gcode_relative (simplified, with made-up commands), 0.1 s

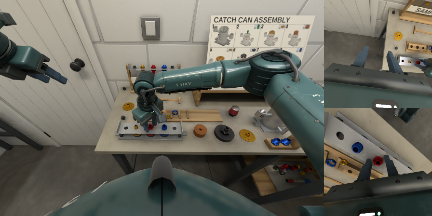R 406 48 61, 0 0 -100, -74 67 0, 36. L 442 347 263, 49 -4 -87, -10 -100 -1, 50. Base. Head 0 46. Camera 110 0 471, 70 0 -72, 0 -100 0

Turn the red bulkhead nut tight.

T1 G91 G1 X0.0 Y0.0 Z0.0 A0.1 B0.1 C0.2 S35.6
